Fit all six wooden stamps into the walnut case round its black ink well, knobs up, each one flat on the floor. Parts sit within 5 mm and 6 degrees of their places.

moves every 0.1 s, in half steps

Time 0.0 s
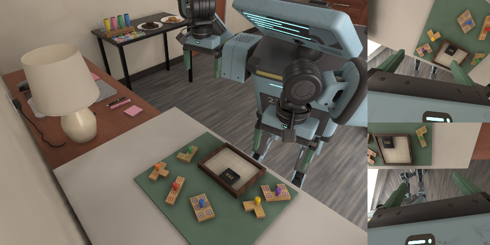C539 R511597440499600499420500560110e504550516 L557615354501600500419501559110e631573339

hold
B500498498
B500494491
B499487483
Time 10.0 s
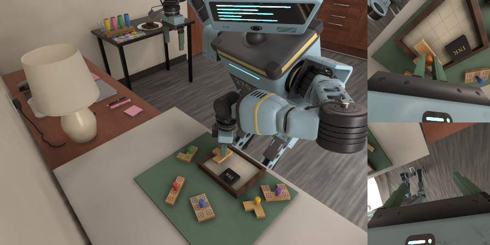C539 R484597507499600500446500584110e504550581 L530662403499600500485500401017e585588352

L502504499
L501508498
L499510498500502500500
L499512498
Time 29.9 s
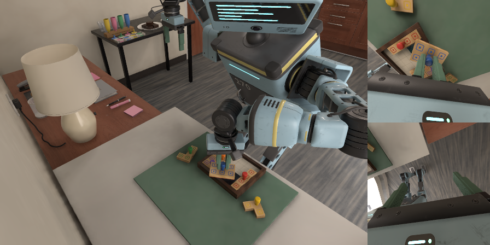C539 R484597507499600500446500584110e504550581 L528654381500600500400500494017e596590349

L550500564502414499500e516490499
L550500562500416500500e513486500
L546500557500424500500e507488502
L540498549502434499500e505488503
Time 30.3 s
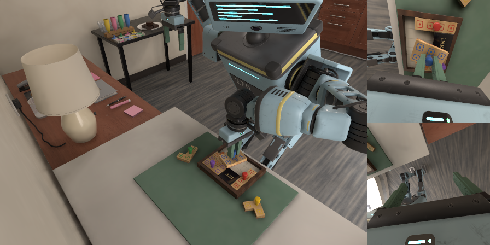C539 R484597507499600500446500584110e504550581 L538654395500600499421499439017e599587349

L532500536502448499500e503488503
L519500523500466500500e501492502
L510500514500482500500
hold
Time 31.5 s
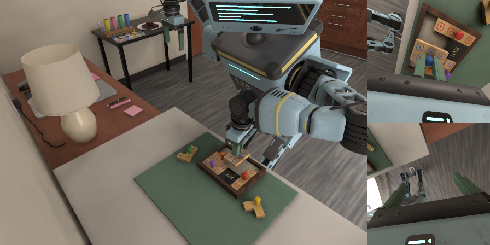C539 R484597507499600500446500584110e504550581 L542660399501600500437501422017e598588349

L500528500
L500522500
L500516500
L500512500
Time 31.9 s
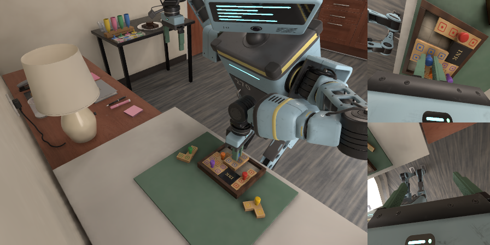C539 R484597507499600500446500584110e504550581 L542664399501600500437501422017e597590348

L500510500
L500510500
L500512500
L500510500
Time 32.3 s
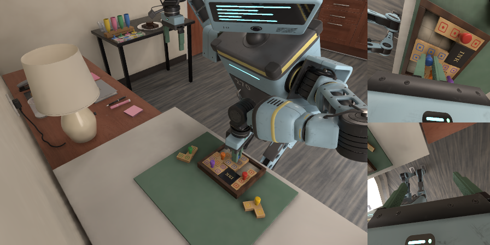C539 R484597507499600500446500584110e504550581 L542667399501600500437501422017e596592348

L500506500
L500504500
hold
hold
L500502500500500500511
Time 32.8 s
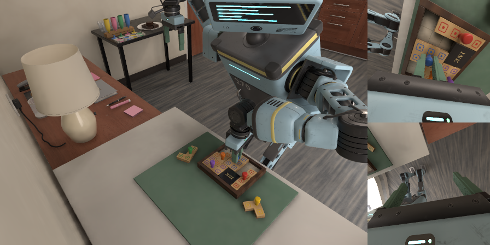C539 R484596507499600500446500584110e504550581 L542667399501600500437500422017e596592348

hold
hold
hold
hold
hold
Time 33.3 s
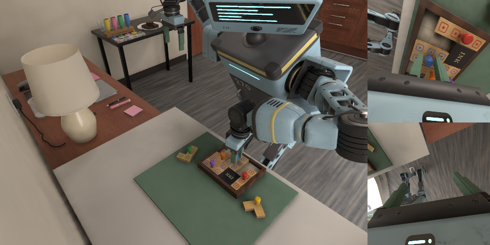C539 R484597507499600500446500584110e504551581 L542667399501600500437500422028e596592348

L500484500e501484504
L500468500500500500512
L501458502
L497458503
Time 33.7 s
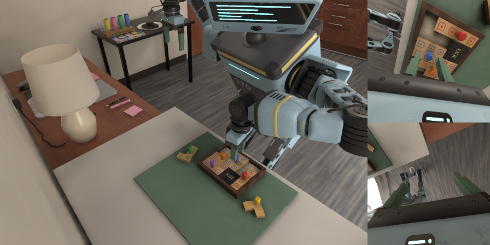C539 R484597507499600500446500584110e504550581 L542660400501600500437500422040e597589349

L475472507
L453488516500502500500
L428496525
L410498533500502500500e408488534
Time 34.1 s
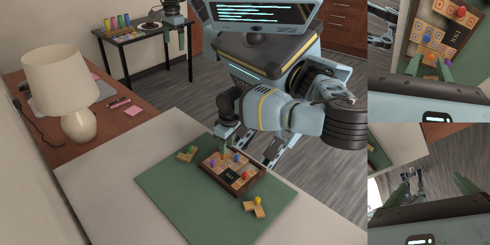C539 R484597507499600500446500584110e504550581 L530657404501600500436500423040e587586352

L399502538500504500500e402490542
L393504540
L398512536501502502500
L411520531501502502500
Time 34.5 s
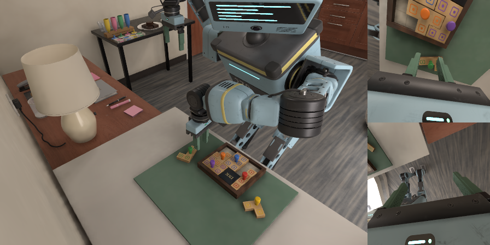C539 R484597507499600500446500584110e504550581 L510659411501600500435501424040e566586362

L434522524
L456518515499502502500
L479510506
hold
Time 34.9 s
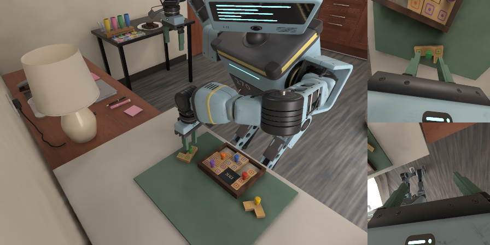C539 R484597507499600500446500584110e504550581 L499662415500600499434500425040e557589368

L500500500500500500500
L500500500
hold
L500502500
L500512500
L500524500
